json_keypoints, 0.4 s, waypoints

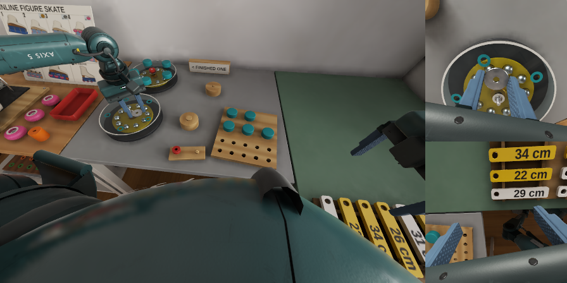R 303 -238 184, 0 1 -100, -93 -36 -1, 106. L 404 390 85, 0 -1 -100, -78 63 -1, 35. Base. Head 17 54. Camera 99 22 465, 56 17 -81, 30 -96 0
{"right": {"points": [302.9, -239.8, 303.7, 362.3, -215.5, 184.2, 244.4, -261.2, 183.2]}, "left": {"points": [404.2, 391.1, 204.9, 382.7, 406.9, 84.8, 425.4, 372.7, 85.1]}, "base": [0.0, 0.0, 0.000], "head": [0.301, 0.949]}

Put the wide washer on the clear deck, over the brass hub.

{"right": {"points": [303.0, -239.9, 303.6, 362.4, -215.6, 184.1, 244.4, -261.3, 183.1]}, "left": {"points": [413.1, 429.1, 196.8, 394.8, 443.0, 76.8, 430.6, 414.6, 76.7]}, "base": [0.1, 0.0, 0.000], "head": [0.300, 0.949]}
